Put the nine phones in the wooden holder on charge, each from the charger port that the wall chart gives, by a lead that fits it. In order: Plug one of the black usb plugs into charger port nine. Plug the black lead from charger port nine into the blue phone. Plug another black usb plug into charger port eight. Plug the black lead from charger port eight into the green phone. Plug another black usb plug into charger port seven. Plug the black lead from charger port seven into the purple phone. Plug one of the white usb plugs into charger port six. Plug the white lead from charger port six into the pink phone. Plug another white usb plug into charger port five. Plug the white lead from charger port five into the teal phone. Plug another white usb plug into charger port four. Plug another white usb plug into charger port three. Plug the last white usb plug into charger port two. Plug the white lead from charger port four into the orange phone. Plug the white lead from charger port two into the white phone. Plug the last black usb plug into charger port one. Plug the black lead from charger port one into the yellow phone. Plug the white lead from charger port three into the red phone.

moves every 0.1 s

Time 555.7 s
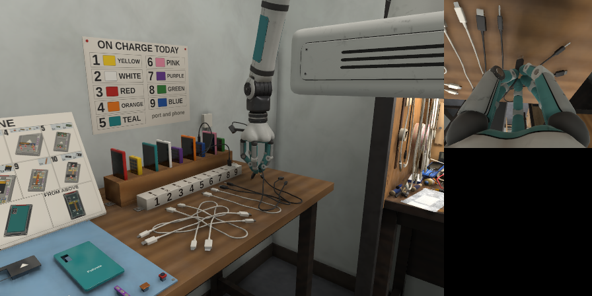C514 R526571479500600500600500497007t500489646i516495649m508510647r493510647l488495649e543416439

hold
Ri496501498
hold
hold
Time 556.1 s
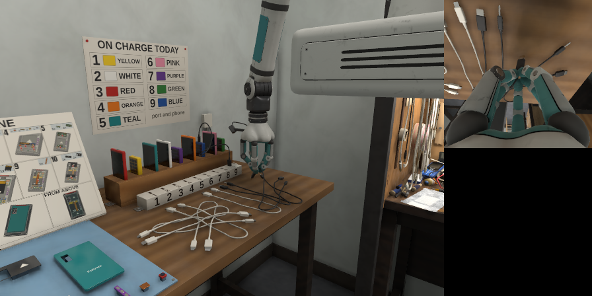C514 R526571479500600500600500497007t500489646i512496648m508510647r493510647l488496649e543416439

hold
hold
hold
Rt500513494i488504493m492489492r507489493l509504495
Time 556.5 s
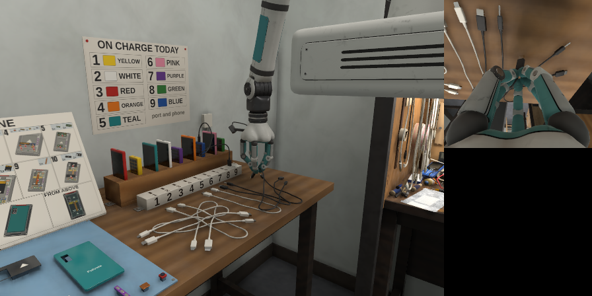C514 R526571479500600500600500497007t500489646i512496648m508510647r493510647l488496649e543416439

Rt500519488i487504492r508488492l512505493
Ri487504492m492489492
Ri487504492m492489491r508489491
Rt500515490
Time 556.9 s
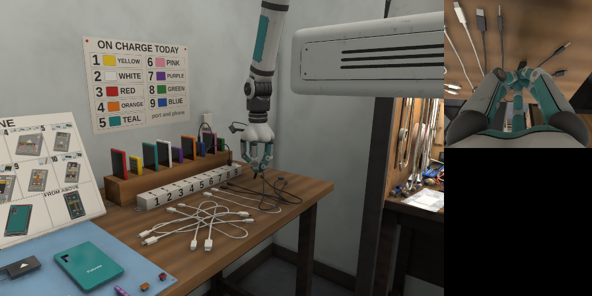C514 R526571479500600500600500497001t500493644i510497647m505507645r494509647l490497648e543416439

Rl511503493
hold
hold
Rl511503493
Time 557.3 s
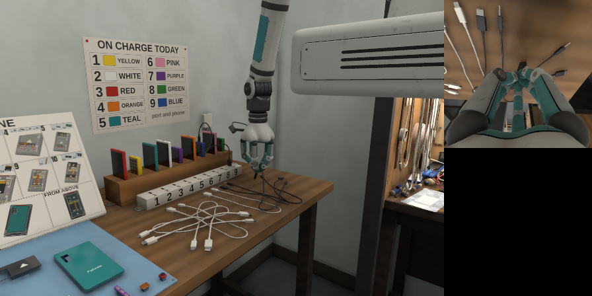C514 R526571479500600500600500497001t500494644i510498646m504507644r494509646l490498648e543416439

hold
hold
hold
hold
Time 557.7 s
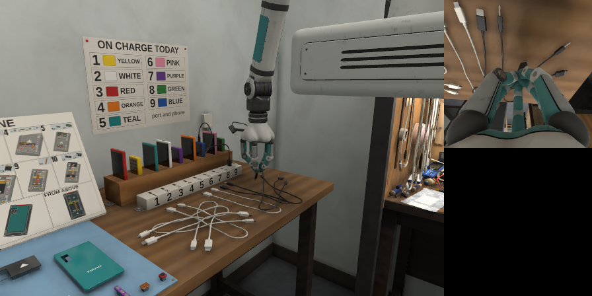C514 R526571479500600500600500497001t500494644i510498647m505507644r494510646l490498648e543416439

Ri490502494r505493496l507501496
Ri506497500r508488492l512503493
Rl514503492
Ri506497500r508489492
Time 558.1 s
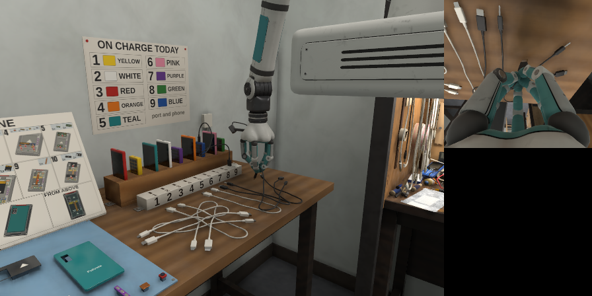C514 R526571479500600500600500497001t500495644i514496647m504507644r493509647l490498647e543416439

Ri506497500m493489491
Ri506498500l514503492
Ri506498500
Ri506498499
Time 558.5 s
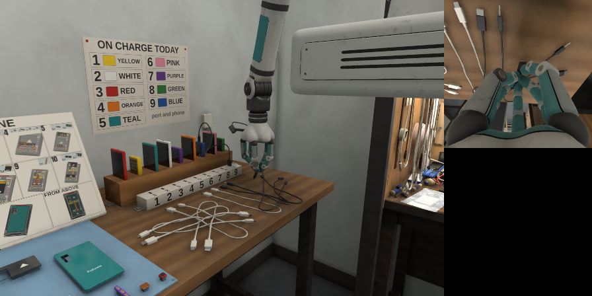C514 R526571479500600500600500497000t500495644i521494646m504506644r493509646l491498647e543416439

Ri506498499
Ri506498499
Ri508497500
Ri509497501
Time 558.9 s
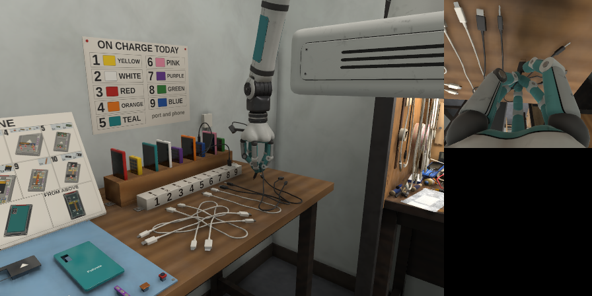C514 R526571479500600500600500497000t500495644i526492645m504506644r493510646l491499647e543416439

Ri510497501
Ri510497501
Ri510497501
Ri510497500
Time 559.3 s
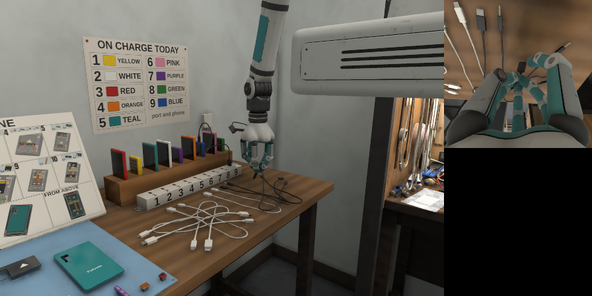C514 R526571479500600500600500497000t500495644i538488647m504506644r493510646l491499647e543416439

Ri510497500
hold
hold
Ri502499500
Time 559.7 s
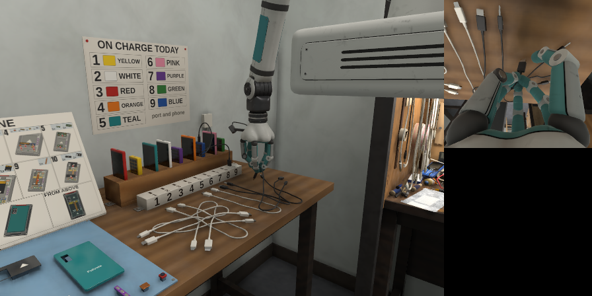C514 R526571479500600500600500497000t500495644i548485647m504506644r493510646l491499647e543416439

hold
hold
hold
hold
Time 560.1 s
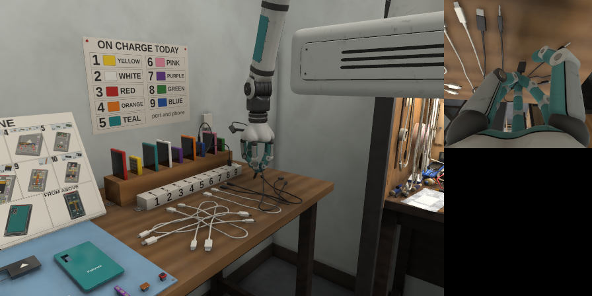C514 R526571479500600500600500497000t500495644i548484647m504506644r493510646l491499647e543416439

hold
hold
hold
hold
